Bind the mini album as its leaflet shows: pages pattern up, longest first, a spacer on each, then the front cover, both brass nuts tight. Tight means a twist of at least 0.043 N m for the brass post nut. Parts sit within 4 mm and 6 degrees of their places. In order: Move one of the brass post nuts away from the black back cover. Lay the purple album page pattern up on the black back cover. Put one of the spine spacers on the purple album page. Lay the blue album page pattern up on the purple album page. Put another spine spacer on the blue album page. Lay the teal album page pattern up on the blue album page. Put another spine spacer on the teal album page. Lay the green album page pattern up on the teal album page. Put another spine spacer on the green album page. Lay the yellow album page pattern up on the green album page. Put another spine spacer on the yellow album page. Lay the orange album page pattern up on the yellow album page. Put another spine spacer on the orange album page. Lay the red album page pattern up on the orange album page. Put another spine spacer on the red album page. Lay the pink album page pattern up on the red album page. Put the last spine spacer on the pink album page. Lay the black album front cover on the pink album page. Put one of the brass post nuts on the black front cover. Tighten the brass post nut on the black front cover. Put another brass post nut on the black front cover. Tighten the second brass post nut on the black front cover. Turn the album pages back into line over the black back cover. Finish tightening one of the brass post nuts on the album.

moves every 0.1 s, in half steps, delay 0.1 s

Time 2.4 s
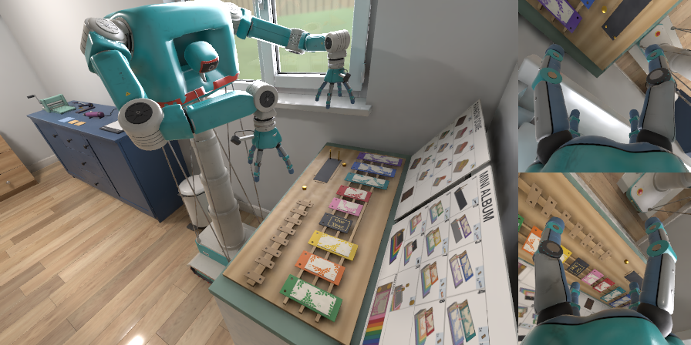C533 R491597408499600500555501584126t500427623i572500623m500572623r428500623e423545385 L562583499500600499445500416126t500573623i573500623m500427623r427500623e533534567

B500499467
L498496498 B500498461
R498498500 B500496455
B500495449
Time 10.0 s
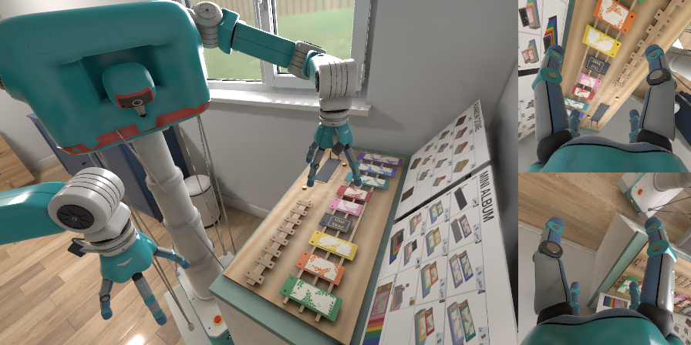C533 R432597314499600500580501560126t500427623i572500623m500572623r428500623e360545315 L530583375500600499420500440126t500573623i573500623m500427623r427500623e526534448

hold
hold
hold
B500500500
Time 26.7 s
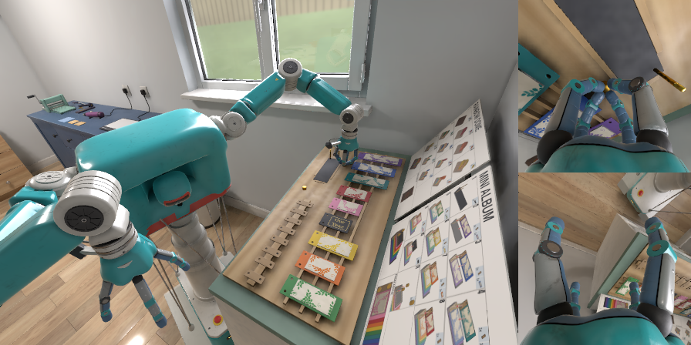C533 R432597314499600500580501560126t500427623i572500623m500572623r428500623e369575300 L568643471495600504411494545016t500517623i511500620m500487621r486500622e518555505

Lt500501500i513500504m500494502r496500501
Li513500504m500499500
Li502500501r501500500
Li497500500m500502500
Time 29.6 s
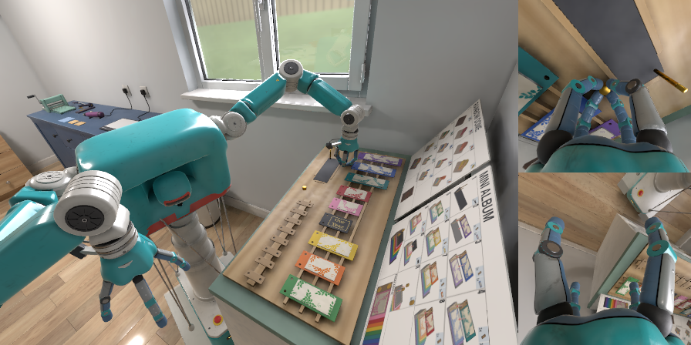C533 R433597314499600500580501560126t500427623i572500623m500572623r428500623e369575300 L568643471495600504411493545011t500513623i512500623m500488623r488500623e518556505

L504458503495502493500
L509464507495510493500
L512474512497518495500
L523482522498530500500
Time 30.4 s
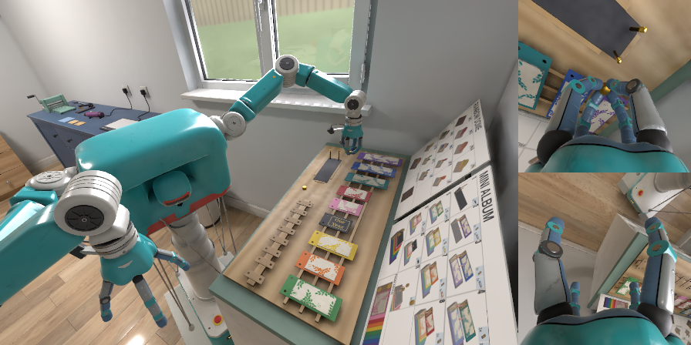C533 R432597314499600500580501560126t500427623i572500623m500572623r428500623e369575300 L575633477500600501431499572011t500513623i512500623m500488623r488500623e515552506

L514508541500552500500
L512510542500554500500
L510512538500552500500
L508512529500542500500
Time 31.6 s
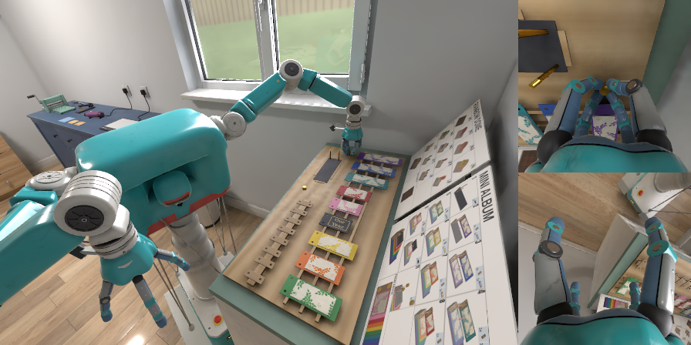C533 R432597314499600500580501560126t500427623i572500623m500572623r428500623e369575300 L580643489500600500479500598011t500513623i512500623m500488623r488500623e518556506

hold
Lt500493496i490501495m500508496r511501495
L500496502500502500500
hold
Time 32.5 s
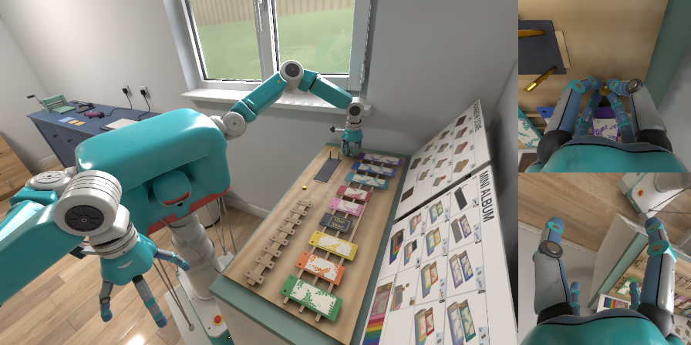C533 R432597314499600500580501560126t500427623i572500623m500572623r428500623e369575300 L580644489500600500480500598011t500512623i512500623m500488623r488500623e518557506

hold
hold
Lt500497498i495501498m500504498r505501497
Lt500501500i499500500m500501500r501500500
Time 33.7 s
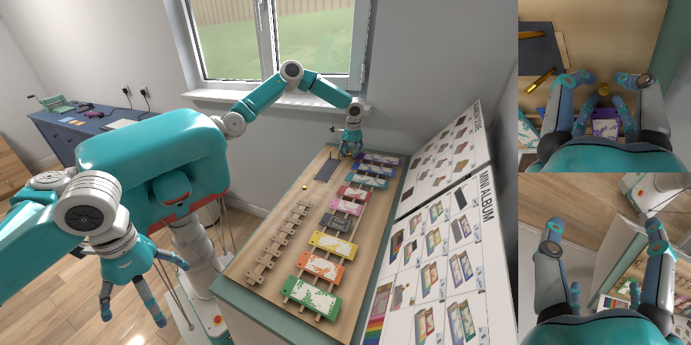C533 R432597314499600500580501560126t500427623i572500623m500572623r428500623e369575300 L580645489500600500480500598043t500530623i530500622m500473622r470500622e518557506

Lt500524500i524500501m500453492r477500501
Lt500519500i516500501m500473496r487500502
Li513500500m500496502
Li513500499
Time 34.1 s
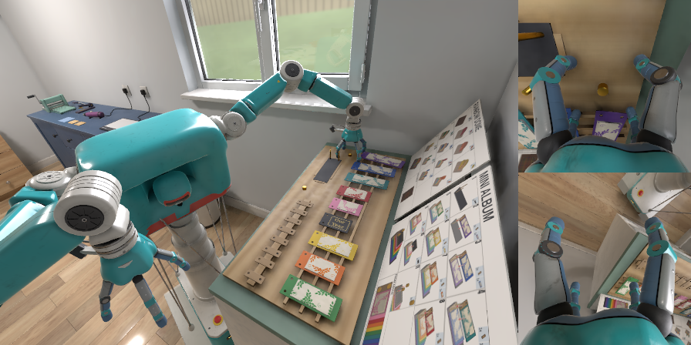C533 R432597314499600500580501560126t500427623i572500623m500572623r428500623e369575300 L580645490500600501480499598116t500561623i556500624m500431620r436500623e518557506

Li514500498m500500502
Li516500497m500501502
Li517500495
Li519500495
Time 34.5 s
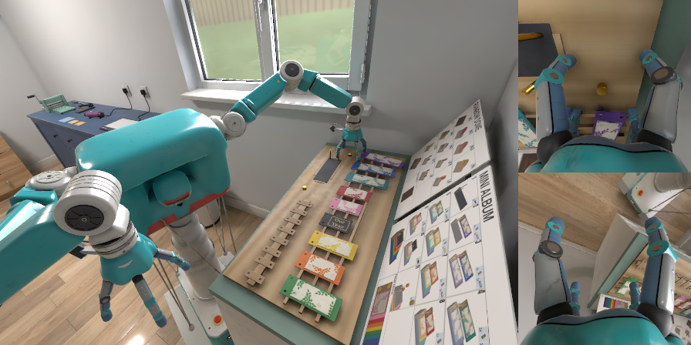C533 R432597314499600500580501560126t500427623i572500623m500572623r428500623e369575300 L580644490500600501481499598120t500565623i558500626m500432623r434500623e518557506

Li520500494
Li521500493m500500499
L497500493i522500492m500500499
L495496493i523500491
L495488493i523500491
L495478493i524500491
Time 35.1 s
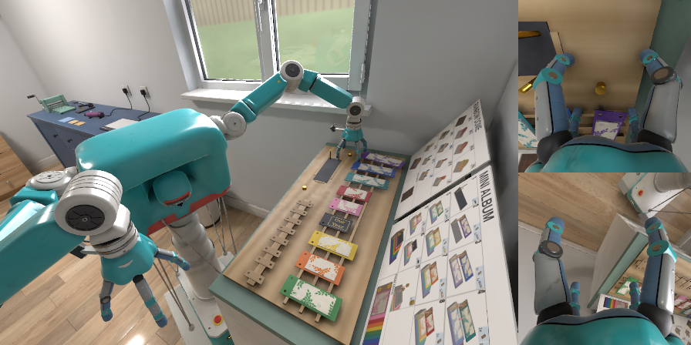C533 R433597314499600500580501560126t500427623i572500623m500572623r428500623e369575300 L580644490500600501481499598117t500566623i560500625m500435623r434500623e518557506

L497476495i513500495
L500480500i492500503
L500486502i486500505
hold
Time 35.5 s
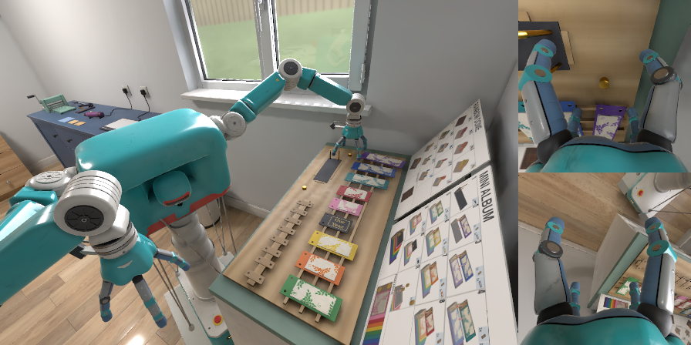C533 R432597314499600500580501560126t500427623i572500623m500572623r428500623e369575300 L580640489500600500480500598118t500566623i578500619m500434623r434500623e517555506

Li493500502
hold
hold
L505496497
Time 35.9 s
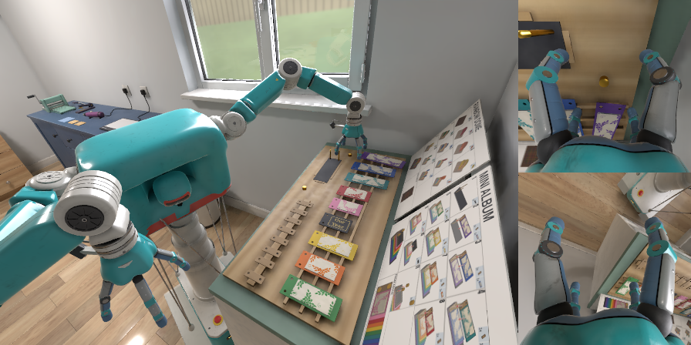C533 R432597314499600500580501560126t500427623i572500623m500572623r428500623e369575300 L580640489500600500480500598118t500565623i566500623m500434623r434500623e517555506

L513494492
L520492489
L522492487
L522492487
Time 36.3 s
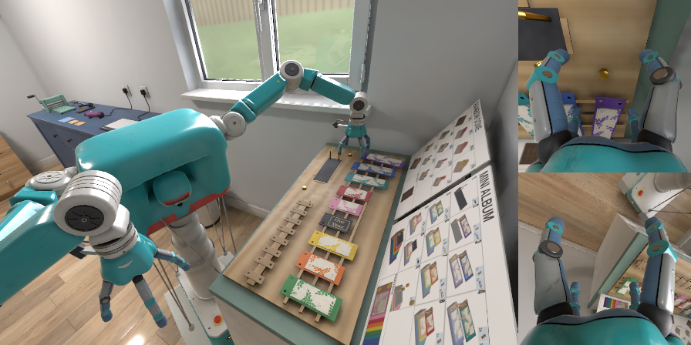C533 R432597314499600500580501560126t500427623i572500623m500572623r428500623e369575300 L583639487500600500480500598118t500565623i566500623m500434623r434500623e518557505

L523492485498500498500
L524492486
L524496486500498500500
L524498488
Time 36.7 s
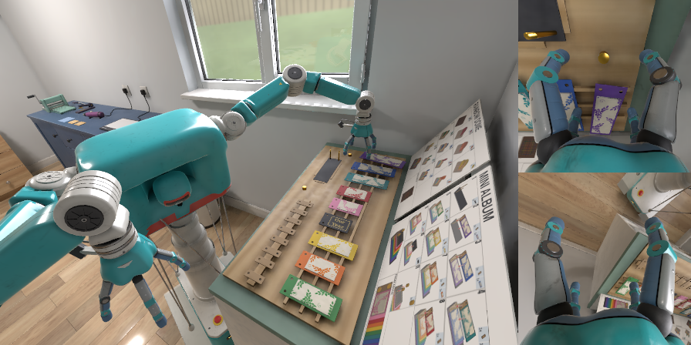C533 R432597314499600500580501560126t500427623i572500623m500572623r428500623e369575300 L588638484500600500479500598118t500565623i566500623m500434623r434500623e521561503

L523498485
L522498487
L524500486
L520500489
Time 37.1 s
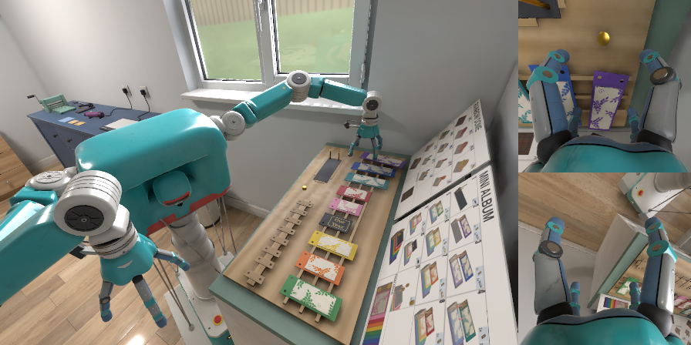C533 R432597314499600500580501560126t500427623i572500623m500572623r428500623e369575300 L594638481500600500479500598118t500565623i566500623m500434623r434500623e525566500

L516500490
L509498495
hold
hold
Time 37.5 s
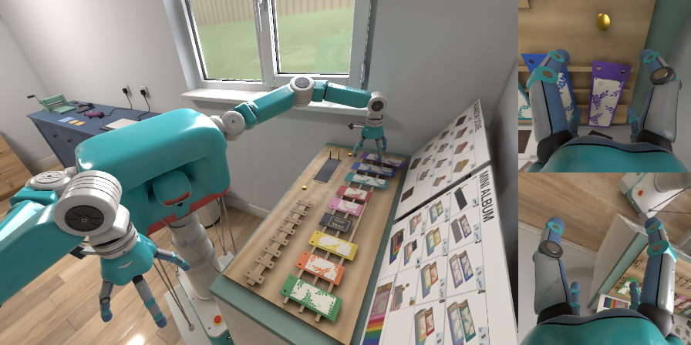C533 R432597314499600500580501560126t500427623i572500623m500572623r428500623e369575300 L597638479500600500479500598118t500565623i566500623m500434623r434500623e528570497

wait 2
L500498500500506500500t500499500i497500501m500502501r502500501
L502498500500512500500t500496501i491500502m500508502r508500502
L504498499500522500500t500498500i496500500m500503500r503500500
L507496497500532500500t500498500i496500500m500503500r503500500
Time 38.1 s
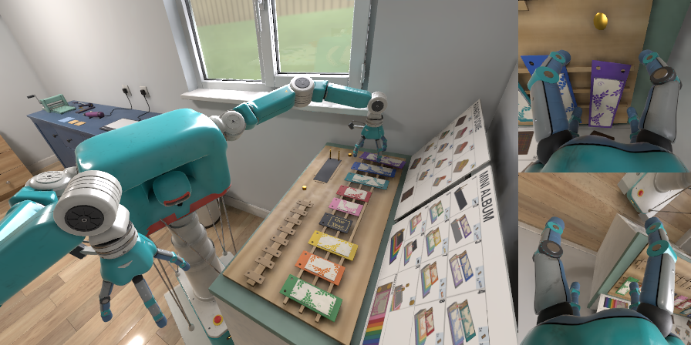C533 R432597314499600500580501560126t500427623i572500623m500572623r428500623e369575300 L597638479500600500483500599114t500564624i563500624m500436624r437500624e528571497

L509496495500542500500t500494501i490500501m500509501r509500501
L509496495500550500500t500501500i499500500m500500499r500500499
L509498495500552500500t500496500i494500500m500507500r507500500
L509496495500552500500t500502499i507500499m500495499r495500499
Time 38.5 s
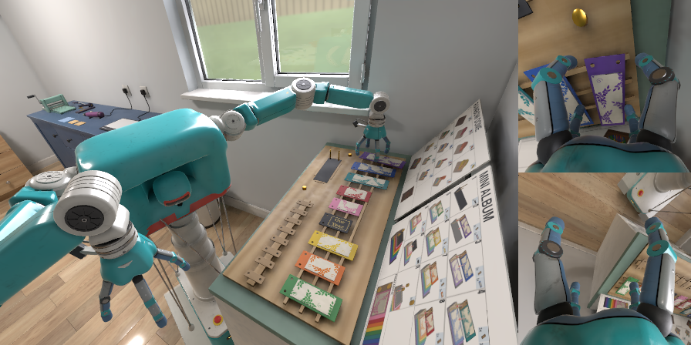C533 R432597314499600500580501560126t500427623i572500623m500572623r428500623e369575300 L599638478500600500513500599104t500560624i555500624m500443624r443500624e529572495

L509498495500552500500i506500499
L511498496500552500500m500495499
L509496497500546500500
L507496497500538500500
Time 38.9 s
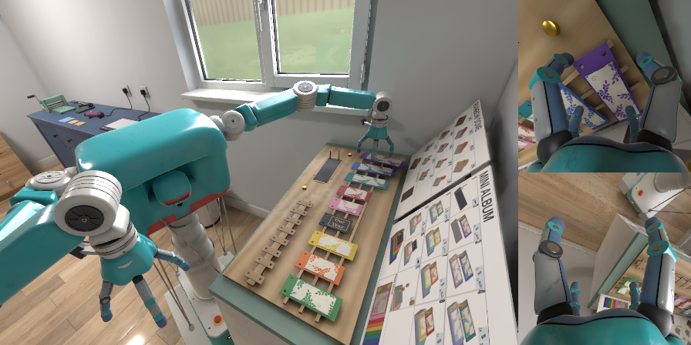C533 R432597314499600500580501560126t500427623i572500623m500572623r428500623e369575300 L601638477500600500550500587109t500562623i560500623m500439624r439500624e531575492

L504496499500526500500
L502498498498516500500
hold
L500498500500502500500
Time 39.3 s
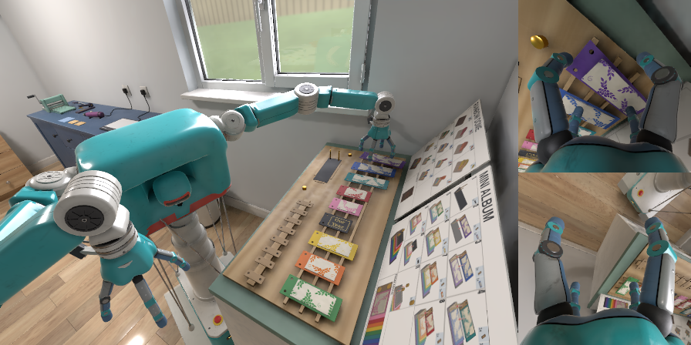C533 R432597314499600500580501560126t500427623i572500623m500572623r428500623e369575300 L602638476501600500567500574110t500562623i561500623m500439623r439500624e531576491

hold
hold
Li501500500
Lt500502500i506500499m500498500r494500499
Lt500505501i518500496m500495501r482500496
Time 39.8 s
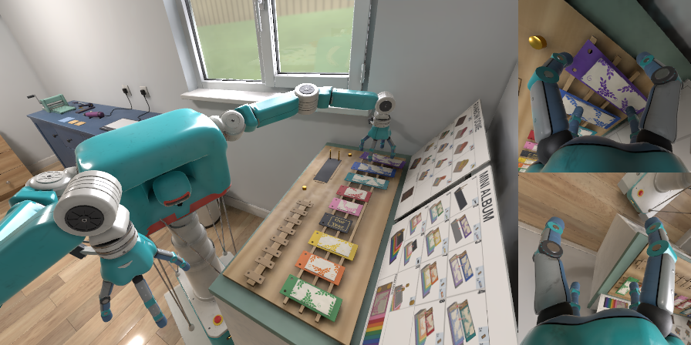C533 R432597314499600500580501560126t500427623i572500623m500572623r428500623e369575300 L602638476500600500568500574110t500562623i561500623m500438623r439500624e531576490

Lt500507501i524500492m500492501r477500493
Lt500508500i527500487m500493500r474500488
Lt500505499i519500489m500494499r482500489
Lt500503499r488500491
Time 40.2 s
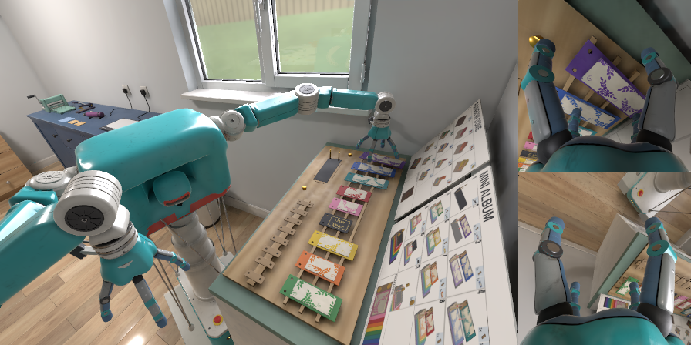C533 R432597314499600500580501560126t500427623i572500623m500572623r428500623e369575300 L602638476500600500567500574126t500569624i585500616m500430624r415500617e531576491

Lm500498500
Li501500499
Lt500496500m500505500
Lt500488500m500512500r498500498
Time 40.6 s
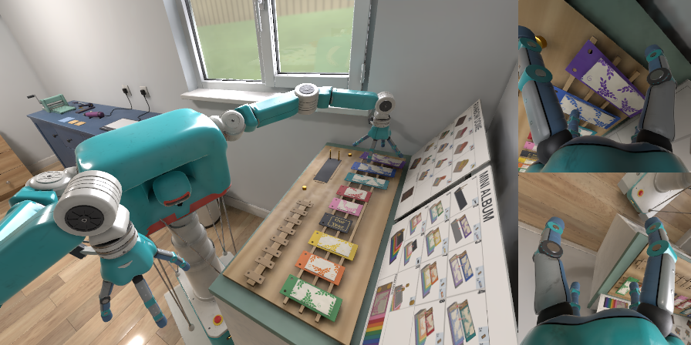C533 R432597314499600500580501560126t500427623i572500623m500572623r428500623e369575300 L602638476500600500567500574126t500572623i596500609m500427623r405500610e531576491

Lt500488500m500511500
Lt500490500m500511500
Lt500493500m500511500
Lt500495500m500511500
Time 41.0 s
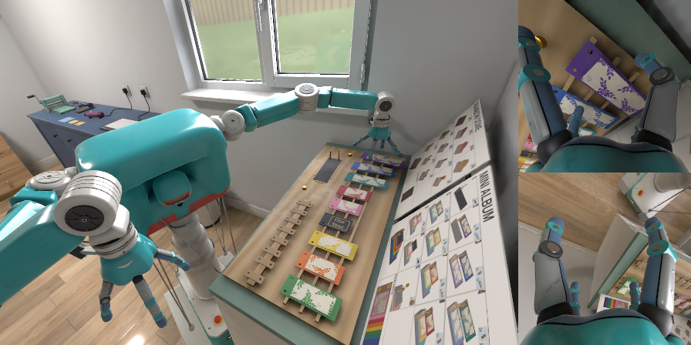C533 R432597314499600500580501560126t500427623i572500623m500572623r428500623e369575300 L602638476500600500567500574103t500558623i596500609m500441624r406500610e531576491

Lt500495500m500511500
Lt500495500m500511499
Lt500493500m500511496
Lt500492500m500508496
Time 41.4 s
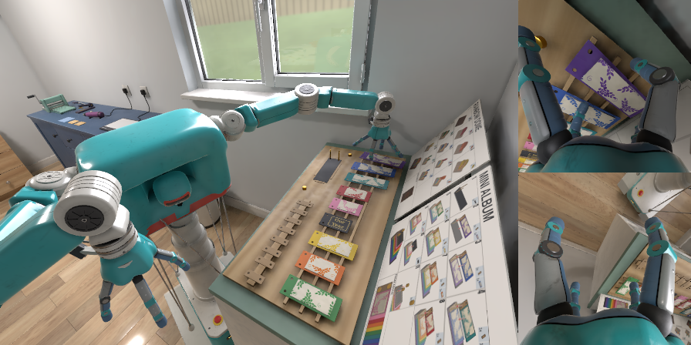C533 R432597314499600500580501560126t500427623i572500623m500572623r428500623e369575300 L602638476500600500567500574083t500552624i596500609m500455623r406500610e531576491

Lt500492499m500506495
Lt500492497m500503497
Lt500494497
Lt500495496
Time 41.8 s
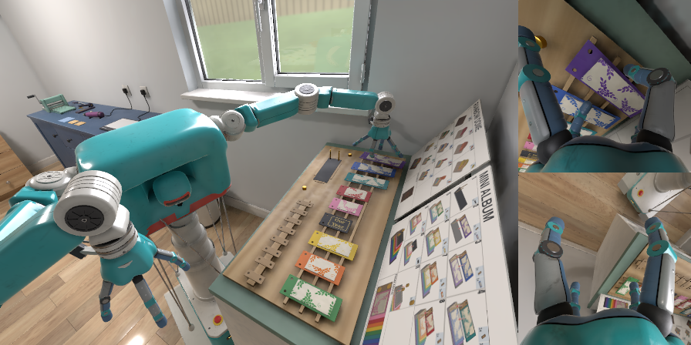C533 R432597314499600500580501560126t500427623i572500623m500572623r428500623e369575300 L602638476500600500567500574065t500541622i596500609m500463618r406500610e531576491

Lt500498500m500503499r498500498
Lt500495500i497500503m500508498r500500499
L498498502t500499498i501500500m500499500r497500497
L498508502m500497501r497500497
L499516504r497500497
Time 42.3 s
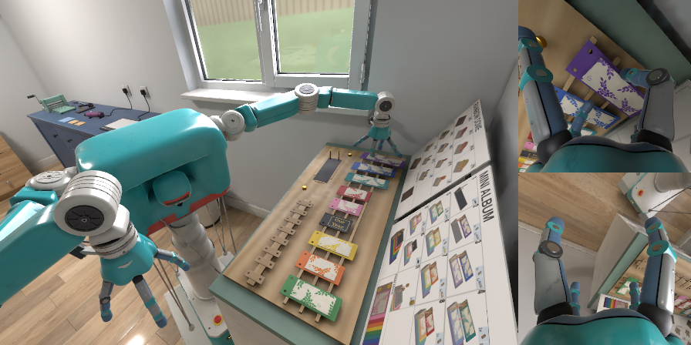C533 R432597314499600500580501560126t500427623i572500623m500572623r428500623e369575300 L602638476500600500567500574055t500536620i595500610m500467616r407500612e531576491

L500520502r497500497
L500518502
L498514502
L500510502
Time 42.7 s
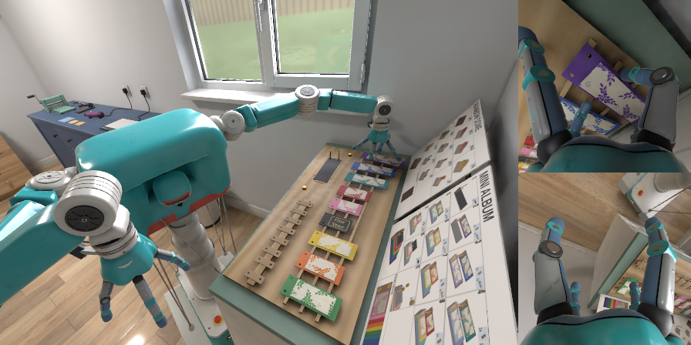C533 R432597314499600500580501560126t500427623i572500623m500572623r428500623e369575300 L602642476500600500567500574060t500537618i595500610m500463618r408500612e532578490

L500506500
hold
hold
Lt500496497m500505495
L500502500t500495495
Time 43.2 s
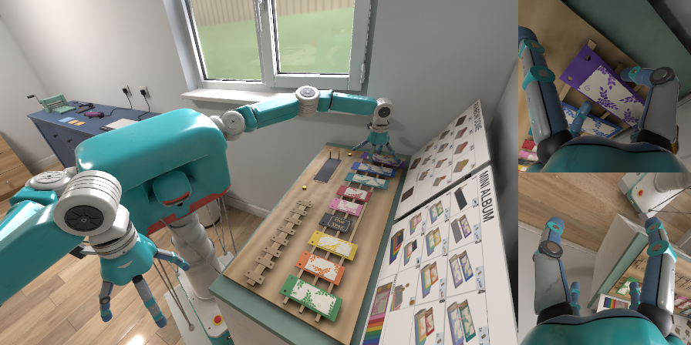C533 R432597314499600500580501560126t500427623i572500623m500572623r428500623e369575300 L602644476500600500567500574060t500537618i595500610m500464617r408500612e532579490

L500502502m500504495
L500502502t500498497m500504497
Lm500505499
L498502502t500499499m500501500
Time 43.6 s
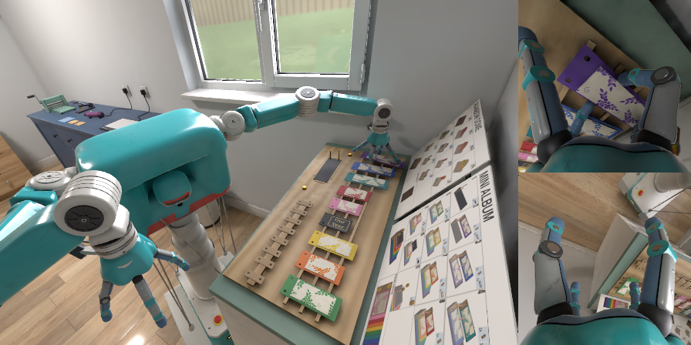C533 R432597314499600500580501560126t500427623i572500623m500572623r428500623e369575300 L602645476501600500567500574050t500532612i595500610m500469612r407500612e532580490

Lt500498499m500499500
Lt500498502i501500499m500503499
L500500502502500502500t500496501i499500501m500508497r499500499
Li497500503m500508497r501500501
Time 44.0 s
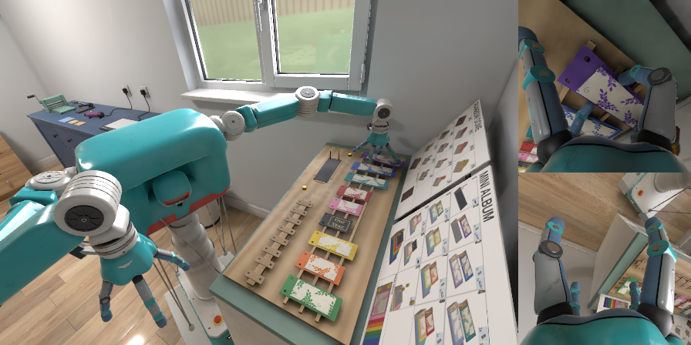C533 R432597314499600500580501560126t500427623i572500623m500572623r428500623e369575300 L602645476501600500567500574051t500532613i595500610m500468612r407500611e532579490

Lt500495499i496500504m500510496r503500502
Lt500495498i495500504m500511495r504500503
Lt500494498i495500504r506500504
L498498500i496500503m500512495
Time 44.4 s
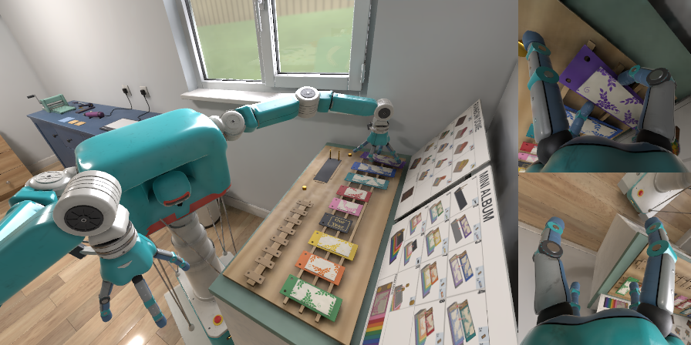C533 R432597314499600500580501560126t500427623i572500623m500572623r428500623e369575300 L602645476501600500567500574051t500532613i589500614m500468612r407500612e532580490

L498494500
L498488502t500494497i497500502r506500504
L498484502
L500480500t500493497r506500504
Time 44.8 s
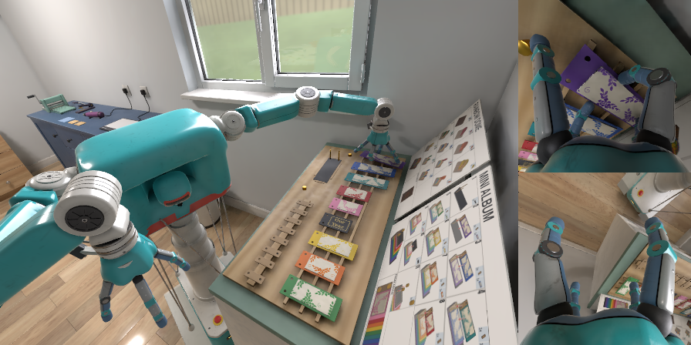C533 R432597314499600500580501560126t500427623i572500623m500572623r428500623e369575300 L602643477500600500567500574050t500533614i586500617m500469612r413500615e532579490

L500476500i499500501m500510496r506500503
L500476502i499500501r506500503
L498480502r506500503
L498486502
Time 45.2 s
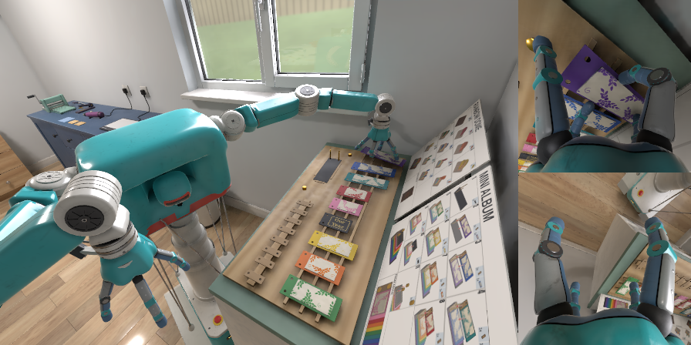C533 R432597314499600500580501560126t500427623i572500623m500572623r428500623e369575300 L602639476500600500567500574050t500533614i584500618m500469612r419500619e532578490

hold
Li501500500r504500502
hold
hold
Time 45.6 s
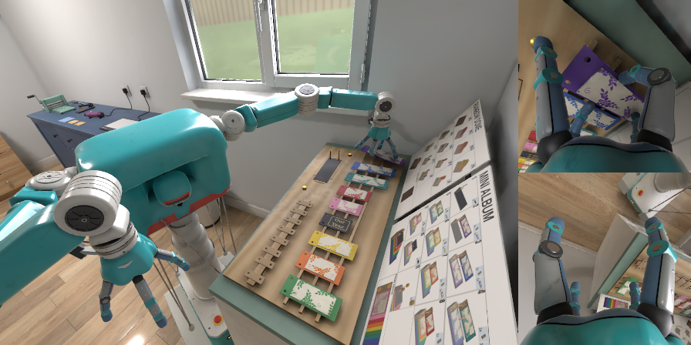C533 R432597314499600500580501560126t500427623i572500623m500572623r428500623e369575300 L602638477500600500567500574050t500533614i584500618m500469612r423500621e532577490

L494494499498504500500
L486490498498512500500
L472484498500524500500
L460478496500534502500
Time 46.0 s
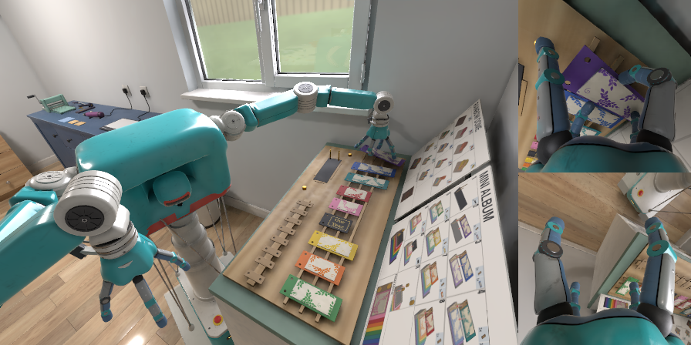C533 R432597314499600500580501560126t500427623i572500623m500572623r428500623e369575300 L600637476500600500572500569050t500533614i583500619m500469612r424500621e531575492

L448474496500544500500
L438470495500550498500
L432472496503550496500
L430482493502552498500
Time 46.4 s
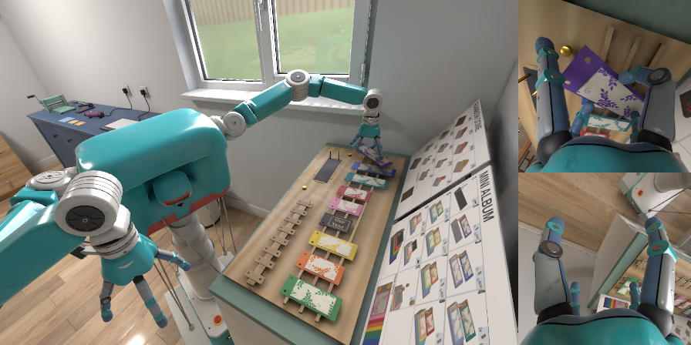C533 R432597314499600500580501560126t500427623i572500623m500572623r428500623e369575300 L589633475499600499591501541050t500533614i583500619m500469612r424500622e525565501

L432494494500554500500
L431496491500554502500e462456521
L429498491500554502500
L431498491498554500500
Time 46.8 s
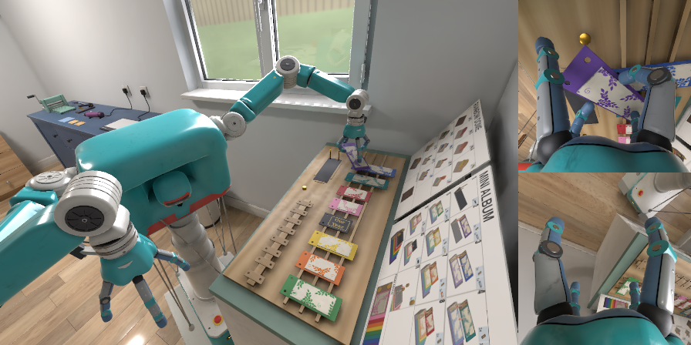C533 R432597314499600500580501560126t500427623i572500623m500572623r428500623e369575300 L574632473499600500600501501050t500533614i583500619m500469612r424500622e516553506

L430498493500554500500
L431498491500554502500
L438498493500548502500
L450500494500538500500
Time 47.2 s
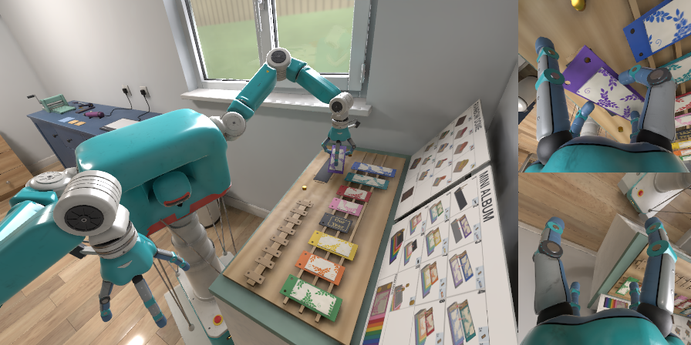C533 R432597314499600500580501560126t500427623i572500623m500572623r428500623e369576300 L559632471500600500593501462050t500533614i583500619m500469612r424500622e508545509

L464498497500528500500
L478498499500516502500
L490498500498508502500
hold
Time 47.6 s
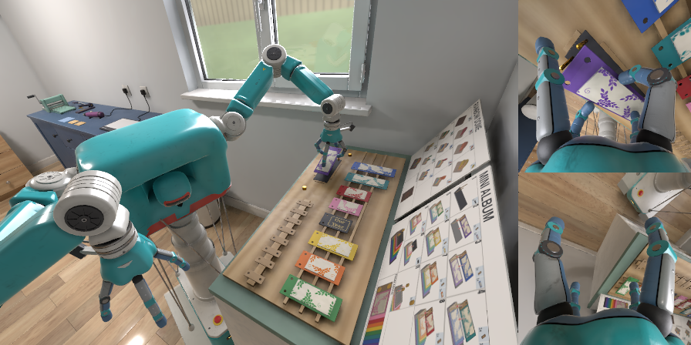C533 R432597314499600500580501560126t500427623i572500623m500572623r428500623e369576300 L552632470499600501584501446050t500533614i583500619m500469612r424500622e505542510

L498496500500500500500
hold
hold
hold
hold
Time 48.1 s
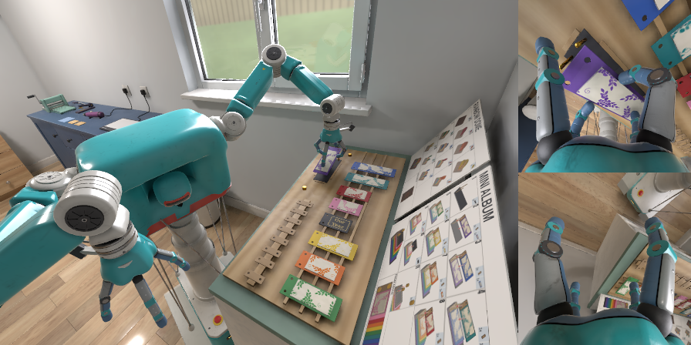C533 R432597314499600500580501560126t500427623i572500623m500572623r428500623e369576300 L552632470499600500584501446050t500533614i583500619m500469612r424500622e504542510

L503500509
L506502515
L507504519
L507506519500502498500
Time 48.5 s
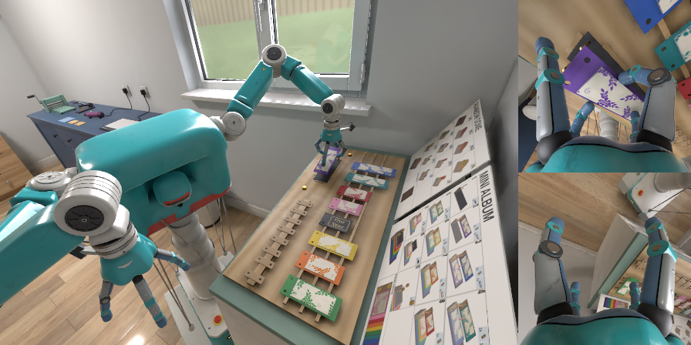C533 R432597314499600500580501560126t500427623i572500623m500572623r428500623e369576300 L553633472499600500584501446050t500533614i583500619m500469612r424500622e504542510

L504510513
L501512504
L500510502
L500508502
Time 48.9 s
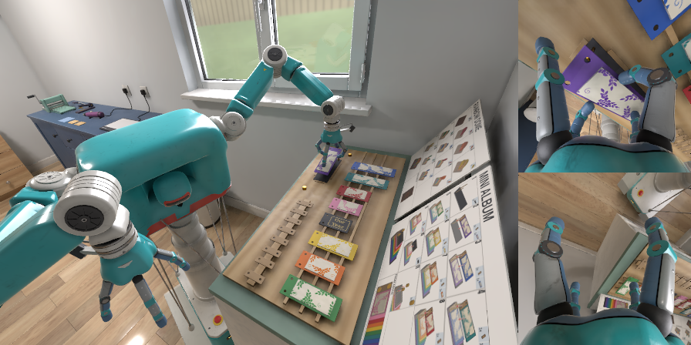C533 R432597314499600500580501560126t500427623i572500623m500572623r428500623e369576300 L554635474500600500583500445050t500533614i583500619m500469612r424500622e505542510

L498504502
L498502500
hold
hold
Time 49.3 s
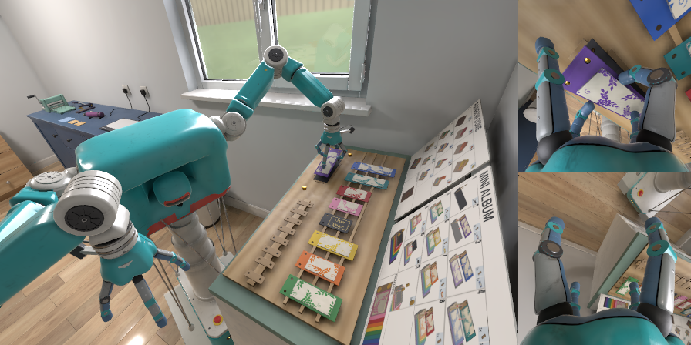C533 R432597314499600500580501560126t500427623i572500623m500572623r428500623e369576300 L554637474500600500583500445050t500533614i583500619m500469612r425500622e505543510

hold
L500486502
L500478500
L496476497
